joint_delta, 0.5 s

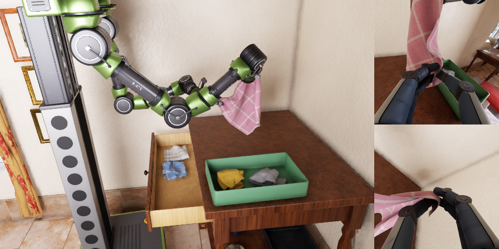R joints 2 38 90 48 -112 -23, 721 -50 1202, 51 84 -17, 41 -7 91, 0, tips 0 -4 145, 12 2 147, -12 3 147. L joints -6 0 110 78 -76 36, 579 -13 1048, 76 -61 -24, -60 -79 11, 0, tips 0 4 145, 12 -3 147, -12 -2 146. Torso joints 650. Base. Camera 249 -1213 1542, 12 89 -43, 99 -16 -5

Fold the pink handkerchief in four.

R485498502399493371500t500531479i500474484m500474484 L476464616379506690500t500469478i500527484m500525485 B500500500
